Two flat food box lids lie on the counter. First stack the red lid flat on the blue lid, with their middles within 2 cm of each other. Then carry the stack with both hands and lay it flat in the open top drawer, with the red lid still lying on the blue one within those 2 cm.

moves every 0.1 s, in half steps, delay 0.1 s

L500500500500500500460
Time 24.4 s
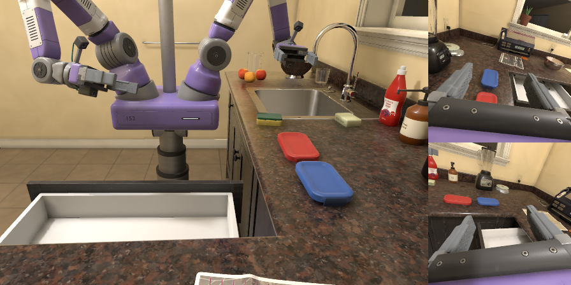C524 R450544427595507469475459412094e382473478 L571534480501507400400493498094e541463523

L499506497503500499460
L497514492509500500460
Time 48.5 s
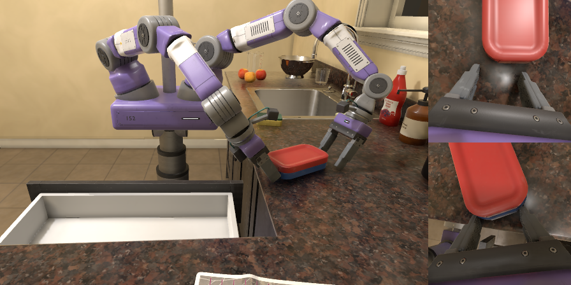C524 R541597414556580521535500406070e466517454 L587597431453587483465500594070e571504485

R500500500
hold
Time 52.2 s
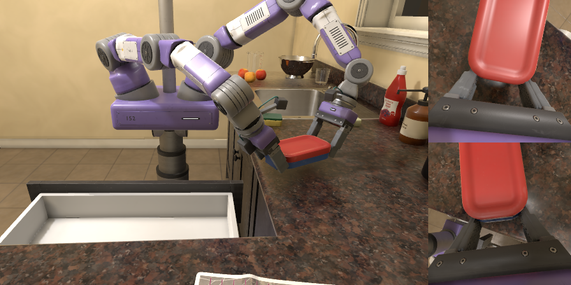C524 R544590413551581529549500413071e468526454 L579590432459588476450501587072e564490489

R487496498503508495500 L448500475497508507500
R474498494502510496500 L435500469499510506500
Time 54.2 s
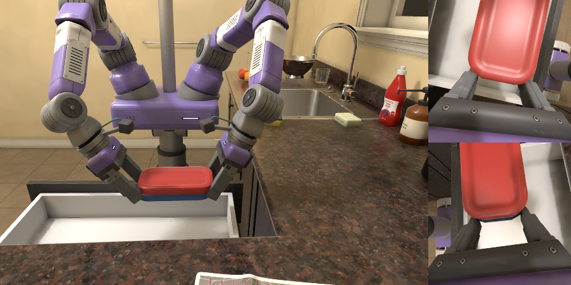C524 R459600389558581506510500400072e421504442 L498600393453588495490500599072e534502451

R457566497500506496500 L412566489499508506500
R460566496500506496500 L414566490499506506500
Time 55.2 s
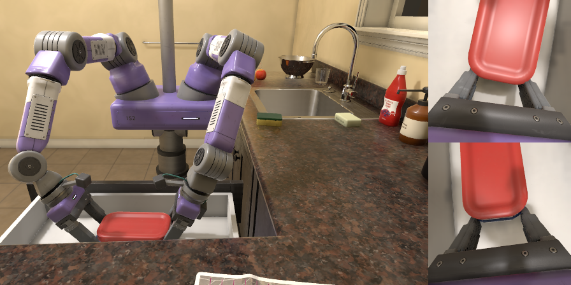C524 R436630387558581501503499400072e408527436 L476631388452588498496500600072e521527440

R521506501
hold
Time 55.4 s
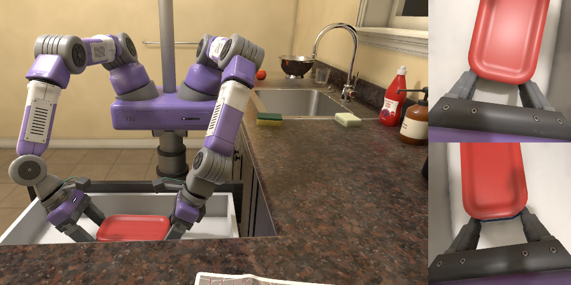C524 R436631387558581501503499400072e408527436 L476632388452588498496500600072e522528440

hold
R523500502 L479500503
R523504502 L479504503
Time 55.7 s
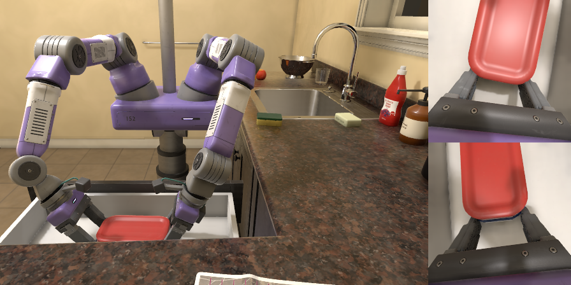C524 R436631387558581501503499400072e408528436 L476632388452588498496500600072e522528440

R523508502 L479506503
R523508502 L477508502
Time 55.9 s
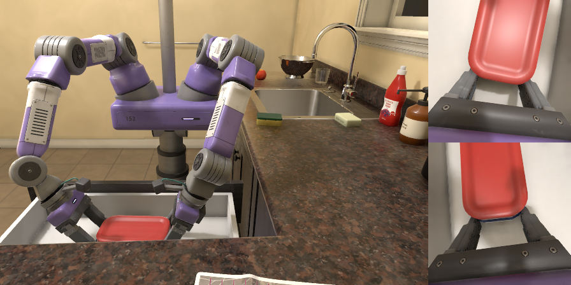C524 R436632388558581501503499400072e408528436 L476632388452588498496500600072e522529440

R523508502 L477508502
R523510502 L478510505
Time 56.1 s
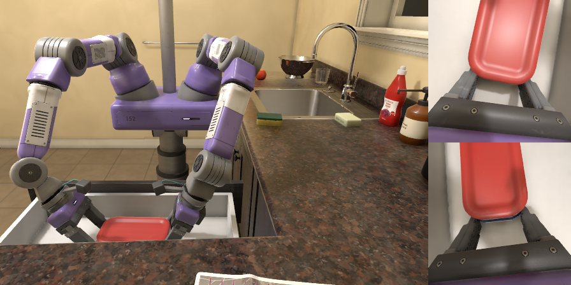C524 R436633387558581501503499400072e408529436 L476633388452588498496500600072e521530440

R523510502 L478510505
R524508500 L477508502
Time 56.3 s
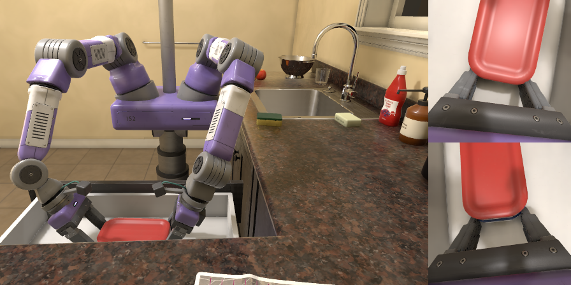C524 R436634388558581501503499400072e408530436 L476635388452588498496500600072e521531440

R524508500 L477510502
R500500500500500500500 L500500500500500500500
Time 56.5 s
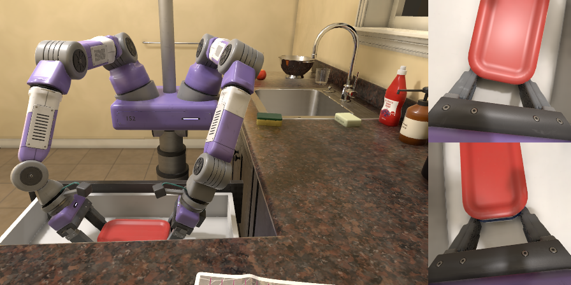C524 R436634388558581502503499400072e408531436 L476635388452587498496500600072e521531440

hold
hold
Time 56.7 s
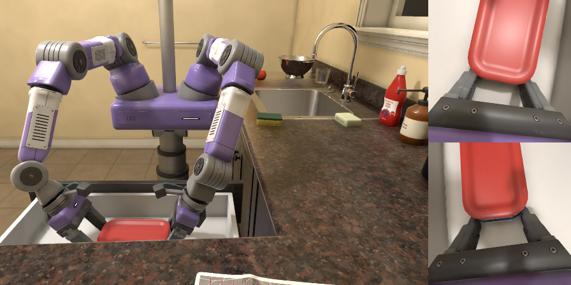C524 R436634387558582502503500400070e408530436 L476635388452588498496500600070e522531440

R504502502 L496500500500500500510
hold
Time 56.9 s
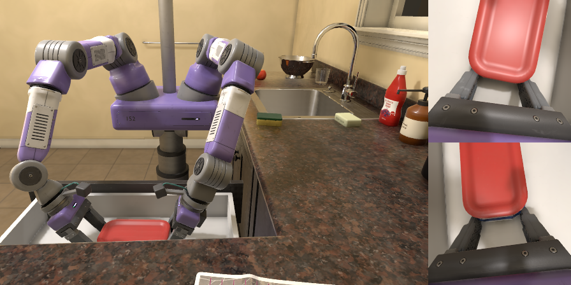C524 R436634387558582501503499400070e408530436 L476635388452588498496500600070e521531440

hold
R500502500500500500524 L500500500499500502524
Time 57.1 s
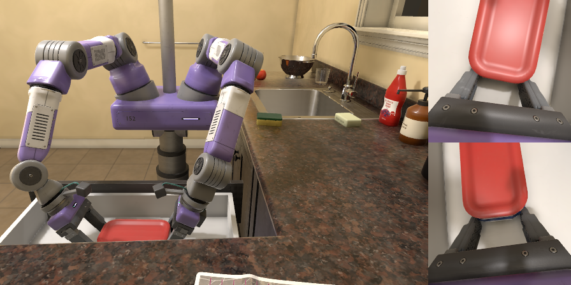C524 R436634387558581501503499400070e408531436 L476635388452588498496500600078e521531440

R491500500500500500500 L511500501
R482496500 L518498500
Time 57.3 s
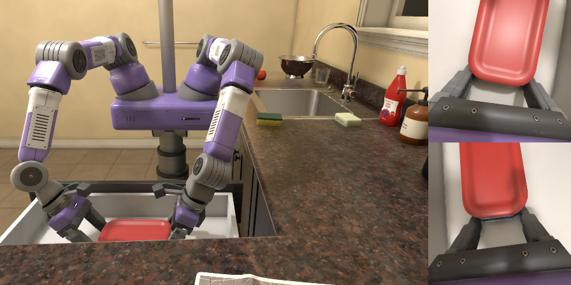C524 R436634387558581502503499400070e408531436 L476635388452588498496501600094e522531440

R477492498 L521494501
R479482499 L521482501
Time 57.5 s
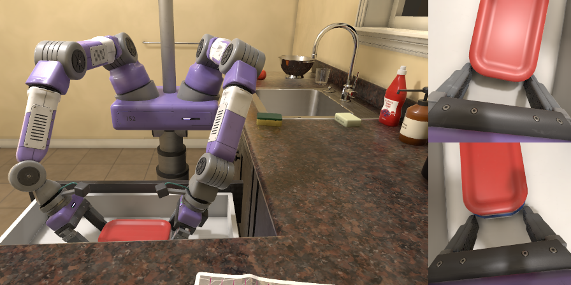C524 R434634387558581502503500400094e406530436 L478634388452587497496501600094e524530441

R482466500 L519466502
R488442503 L513442502
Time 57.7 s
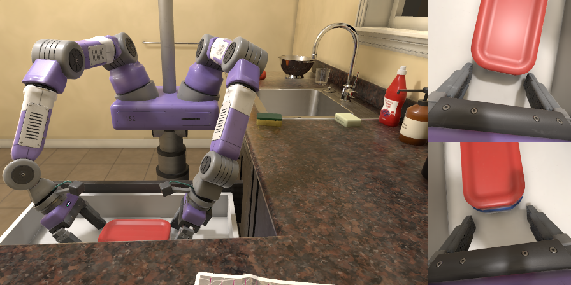C524 R431630387558581501503499400094e405527437 L481630388452587497496501600094e525527441

R493422506 L506424505
R498406510 L501408512
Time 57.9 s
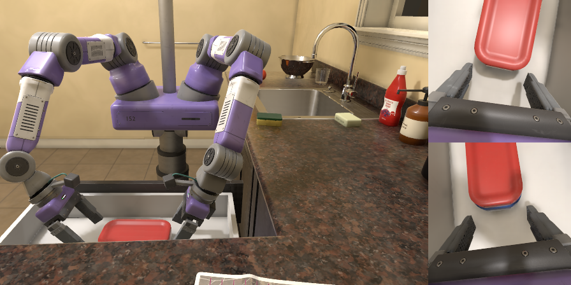C524 R430624388558581501503499400094e405519438 L482624389452587497496501600094e526519443

R499400517 L500400518
R500396522 L499396521
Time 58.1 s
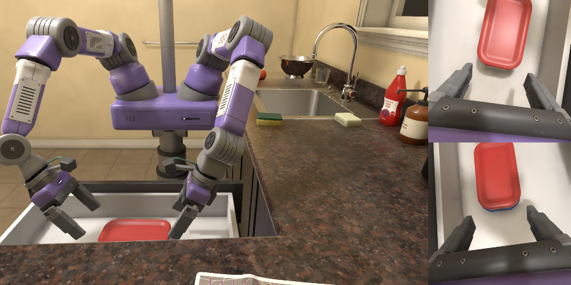C524 R430613389558581501503499400094e405509441 L482614390452588497496501600094e527509446

R502400523 L498398523
R503412521 L497412521
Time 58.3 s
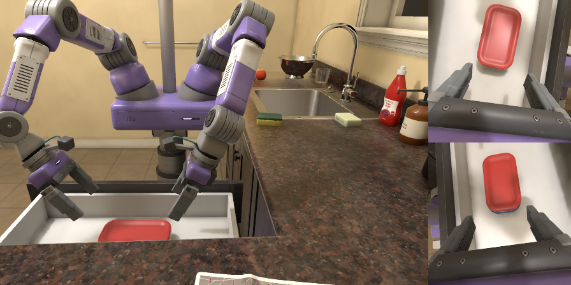C524 R430601392558581501503499400094e405499445 L482602393452588497496501600094e528500450

R500428518 L497428516
R499452511 L498452510
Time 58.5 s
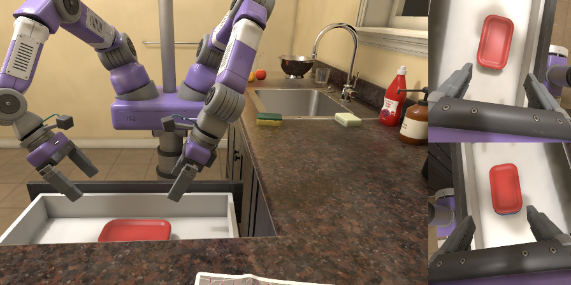C524 R430592394558581501503499400094e405493449 L482593395452588497496501600094e528494453

R502472505 L497472505
L499490502
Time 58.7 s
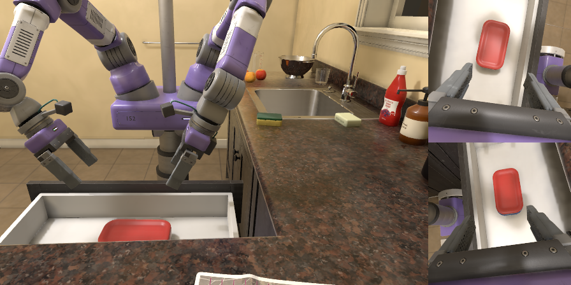C524 R430587395558581501503499400094e405490450 L481588396452588497496501600094e527491455

R500498500
L501500498
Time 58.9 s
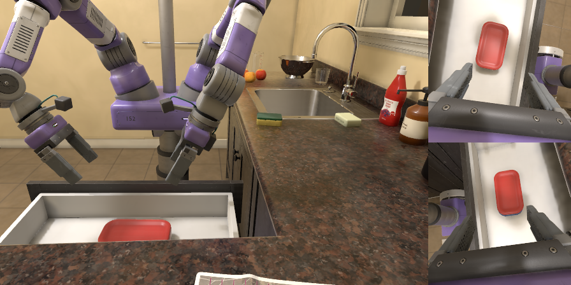C524 R430587395558581502503499400094e405490450 L481587396452588497496501600094e527491455

hold
hold
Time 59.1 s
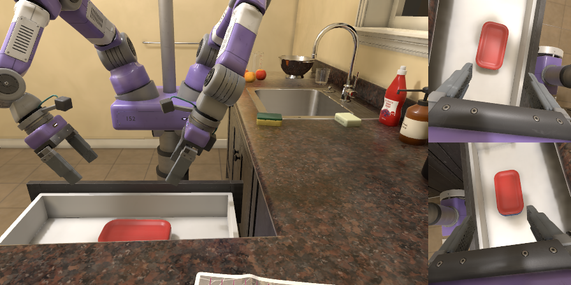C524 R430587395558581502503500400094e405490450 L481587396452587497496501600094e527491455

hold
hold
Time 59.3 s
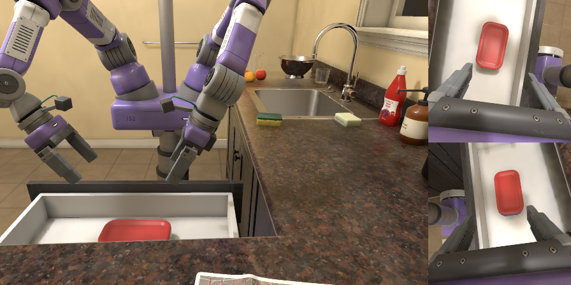C524 R430587395558581502503499400094e405490450 L481587396452587497496501600094e527491455

hold
hold
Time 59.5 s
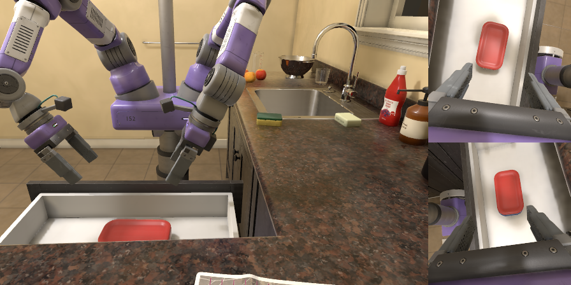C524 R430587395558581502503499400094e405490450 L481587396452587497496501600094e527491455

hold
hold
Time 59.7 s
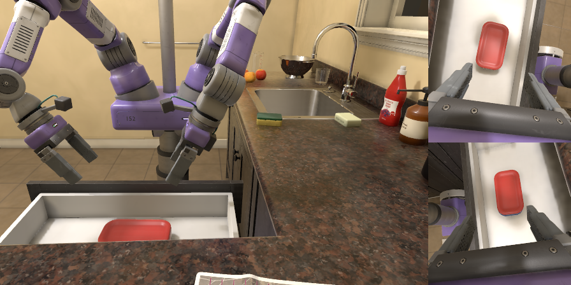C524 R430587395558581502503499400094e405490450 L481587396452587497496501600094e527491455

done
